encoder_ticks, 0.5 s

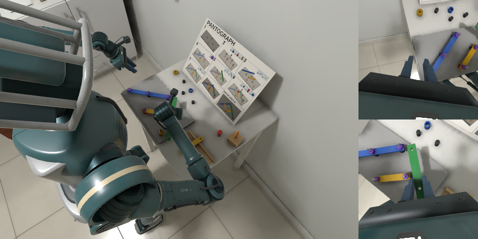R joints 46 19 -75 119 -147 84 38, 364 56 79, 33 37 -87, 75 -67 1, 21. L joints 91 104 -111 132 -108 46 7, 348 366 115, 45 -20 -87, -41 -91 0, 27. Torso joints 370. Base. Camera 119 -406 928, 26 43 -87, 82 -57 -4
2575,2259,1199,3398,378,3007,2482,21,3084,3230,783,3547,820,2569,2130,27,370,0,0,2048

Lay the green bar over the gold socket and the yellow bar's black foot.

2576,2215,1188,3364,364,3012,2491,15,3084,3230,783,3547,820,2569,2130,27,370,0,0,2048
